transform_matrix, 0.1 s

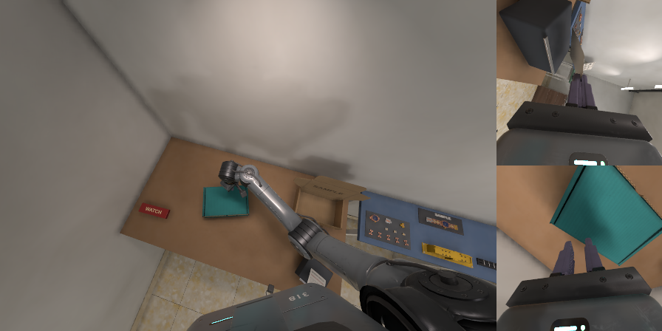R 437 8 150, 0 0 -100, -56 83 0, 24. L -91 -190 144, 10 -98 -18, 12 -17 98, 0. Base. Camera 214 -13 968, 35 -9 -93, -24 -97 0
right matrix: -0.825 -0.565 0.003 0.437 -0.565 0.825 0.000 0.008 -0.002 -0.001 -1.000 0.150; gripper: 0.024
left matrix: 0.987 0.122 0.101 -0.091 0.122 -0.172 -0.978 -0.190 -0.102 0.978 -0.185 0.144; gripper: 0.000
base: 0.000 0.000 0.000

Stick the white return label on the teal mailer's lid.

right matrix: -0.825 -0.565 0.003 0.437 -0.565 0.825 0.000 0.007 -0.002 -0.002 -1.000 0.150
left matrix: 0.986 0.124 0.109 -0.092 0.129 -0.163 -0.978 -0.190 -0.104 0.979 -0.177 0.148
